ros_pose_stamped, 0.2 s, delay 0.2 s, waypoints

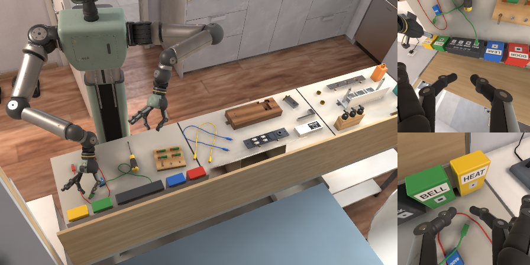R 688 -102 96, 72 -14 -68, -18 -98 1, 24, tips 0 -23 144, 23 102 129, 0 19 146, -23 97 134. L 543 219 320, 62 -27 -73, 3 95 -32, 25, tips 0 22 145, 23 -102 129, 0 -20 146, -23 -102 129. Base. Camera 1575 116 1558, -61 19 -77, 20 98 7
right_pose: {position: {x: 0.6882, y: -0.1024, z: 0.0956}, orientation: {x: 0.914, y: -0.083, z: 0.396, w: 0.039}}
right_gripper: {position: 0.0242}
right_thumb: {thumb_x: 0.0000, thumb_y: -0.0230, thumb_z: 0.1440}
right_index: {index_x: 0.0230, index_y: 0.1023, index_z: 0.1292}
right_middle: {middle_x: 0.0000, middle_y: 0.0189, middle_z: 0.1456}
right_ring: {ring_x: -0.0230, ring_y: 0.0974, ring_z: 0.1337}
left_pose: {position: {x: 0.5425, y: 0.2194, z: 0.3199}, orientation: {x: -0.040, y: 0.930, z: -0.159, w: 0.329}}
left_gripper: {position: 0.0248}
left_thumb: {thumb_x: 0.0000, thumb_y: 0.0221, thumb_z: 0.1449}
left_index: {index_x: 0.0230, index_y: -0.1023, index_z: 0.1293}
left_middle: {middle_x: 0.0000, middle_y: -0.0204, middle_z: 0.1465}
left_ring: {ring_x: -0.0230, ring_y: -0.1024, ring_z: 0.1292}
base: {forward: 0.0000, left: 0.0000, turn_left: 0.000}

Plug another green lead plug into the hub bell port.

right_pose: {position: {x: 0.6550, y: -0.0903, z: 0.0556}, orientation: {x: 0.869, y: -0.250, z: 0.404, w: 0.140}}
right_gripper: {position: 0.0255}
right_thumb: {thumb_x: 0.0000, thumb_y: -0.0217, thumb_z: 0.1443}
right_index: {index_x: 0.0230, index_y: 0.1016, index_z: 0.1297}
right_middle: {middle_x: 0.0000, middle_y: 0.0214, middle_z: 0.1467}
right_ring: {ring_x: -0.0230, ring_y: 0.1023, ring_z: 0.1292}
left_pose: {position: {x: 0.5434, y: 0.2234, z: 0.3339}, orientation: {x: -0.037, y: 0.909, z: -0.247, w: 0.335}}
left_gripper: {position: 0.0255}
left_thumb: {thumb_x: 0.0000, thumb_y: 0.0216, thumb_z: 0.1444}
left_middle: {middle_x: 0.0000, middle_y: -0.0207, middle_z: 0.1466}
left_ring: {ring_x: -0.0230, ring_y: -0.1020, ring_z: 0.1296}
base: {forward: 0.0001, left: 0.0000, turn_left: 0.000}
